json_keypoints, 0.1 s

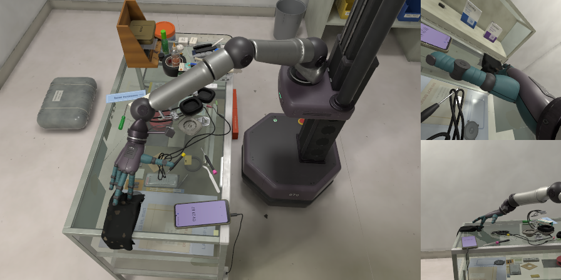R 649 515 748, 2 24 -97, 26 94 24, 96, tips 123 8 35, 21 106 124, 4 153 102, -13 102 122, -35 111 98. Camera 385 966 1631, 3 -58 -81, -100 -6 0
{"arm": {"points": [646.3, 486.1, 864.7, 633.6, 460.6, 734.5, 664.2, 569.1, 761.9], "thumb": [123.2, 7.7, 35.3], "index": [21.4, 106.0, 124.1], "middle": [4.1, 153.2, 101.9], "ring": [-12.5, 102.2, 121.5], "little": [-34.9, 110.9, 97.7]}}

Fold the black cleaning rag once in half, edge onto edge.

{"arm": {"points": [640.5, 509.4, 857.4, 629.1, 488.8, 726.3, 662.1, 595.4, 757.9], "thumb": [123.5, 7.5, 35.6], "index": [21.5, 105.8, 124.2], "middle": [4.2, 152.5, 102.5], "ring": [-12.5, 101.2, 121.9], "little": [-35.1, 110.8, 97.9]}}
